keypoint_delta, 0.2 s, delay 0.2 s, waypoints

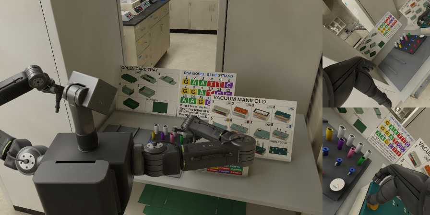R 116 874 1139, 0 100 0, 32 0 95, 36, tips 16 14 104, 20 62 105, 6 62 105, -8 34 55, -18 33 50. L -449 607 1095, 0 100 0, -46 0 -89, 81, tips 13 10 103, 18 -89 104, 3 -90 105, -11 -90 102, -24 -88 86. Base. Camera 1780, -2 50 86, 100 4 0

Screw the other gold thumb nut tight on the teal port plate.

R502504497496500485505500515t484484498i500500500m500500500r500500500l501500499 L501500500500500499498499500 B500500500
